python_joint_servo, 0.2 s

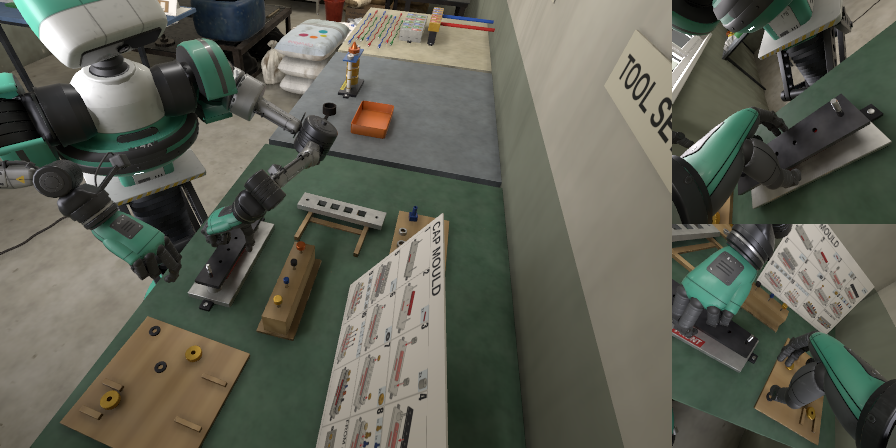R joints 133 56 -119 132 79 -51 43, 426 -89 140, 1 -3 -100, 80 61 -1, 39, tips 15 20 124, 24 73 125, 6 73 125, -10 40 66, -22 39 60. L joints 65 40 -59 107 105 -98 -78, 367 79 57, 1 -2 -100, 78 62 -1, 64, tips 15 -7 124, 23 -86 125, 6 -87 125, -10 -40 62, -21 -40 57. Torso joints 232. Base. Camera 968 -104 702, -56 46 -70, 60 80 4
right.servo_j([2.319, 0.981, -2.069, 2.299, 1.385, -0.885, 0.746])
right.gripper.move(0.039)
right.move_thumb(0.015, 0.020, 0.124)
right.move_index(0.024, 0.073, 0.125)
right.move_middle(0.006, 0.073, 0.125)
right.move_ring(-0.010, 0.040, 0.066)
right.move_little(-0.022, 0.039, 0.060)
left.servo_j([1.133, 0.698, -1.026, 1.862, 1.840, -1.702, -1.353])
left.gripper.move(0.064)
left.move_thumb(0.015, -0.007, 0.124)
left.move_index(0.023, -0.086, 0.125)
left.move_middle(0.006, -0.087, 0.125)
left.move_ring(-0.010, -0.040, 0.062)
left.move_little(-0.021, -0.040, 0.057)
torso.move(0.232)
base.move(0.000, 0.000, 0.000)

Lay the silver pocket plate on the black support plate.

right.move_middle(0.006, 0.074, 0.125)
right.move_ring(-0.010, 0.041, 0.066)
right.move_little(-0.021, 0.039, 0.059)
left.servo_j([1.175, 0.703, -0.984, 1.876, 1.892, -1.738, -1.297])
left.gripper.move(0.062)
left.move_thumb(0.015, -0.008, 0.124)
left.move_middle(0.006, -0.086, 0.125)
left.move_ring(-0.010, -0.040, 0.064)
left.move_little(-0.021, -0.039, 0.060)
